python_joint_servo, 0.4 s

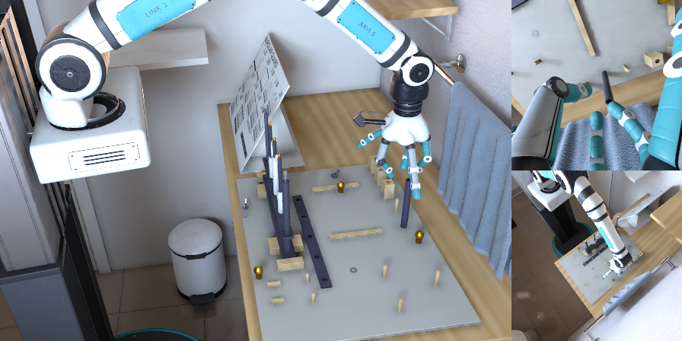R joints 4 58 74 0 48 -13, 705 -45 930, 0 0 -100, 99 16 0, 31, tips 0 -23 146, 113 -36 129, 14 19 146, -14 19 147, -112 -36 130. Torso joints 801. Camera 199 -989 1635, 15 82 -55, 97 -22 -6
arm.servo_j([0.071, 1.004, 1.299, 0.003, 0.841, -0.231])
arm.gripper.move(0.031)
arm.move_thumb(0.000, -0.023, 0.146)
arm.move_index(0.113, -0.036, 0.129)
arm.move_middle(0.014, 0.019, 0.146)
arm.move_ring(-0.014, 0.019, 0.147)
arm.move_little(-0.112, -0.036, 0.130)
torso.move(0.801)

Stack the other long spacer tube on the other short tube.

arm.servo_j([0.056, 1.132, 1.123, 0.004, 0.879, -0.216])
arm.move_ring(-0.014, 0.019, 0.146)
arm.move_little(-0.114, -0.036, 0.128)
